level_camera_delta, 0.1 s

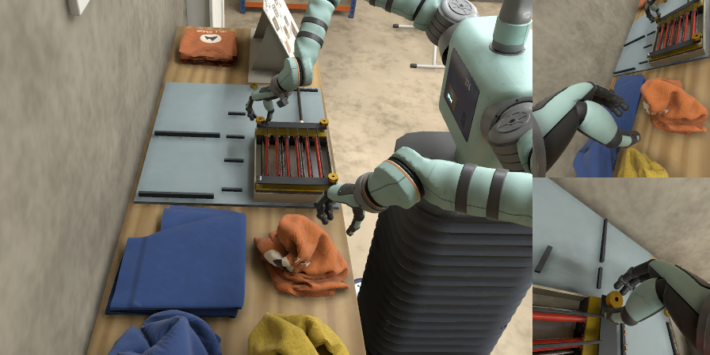R 21 839 1221, 0 100 2, -87 -1 49, 31, tips 12 17 105, 20 61 105, 5 61 105. L 162 672 655, 0 100 1, 77 0 -64, 35, tips 13 -15 105, 20 -62 106, 5 -63 106. Base. Camera 927, 3 66 75, 100 -5 0

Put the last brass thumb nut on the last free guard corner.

R500488506500500500501t500500500i500501500m500501500 L500500500500500500501t500500500i500500500 B500500500
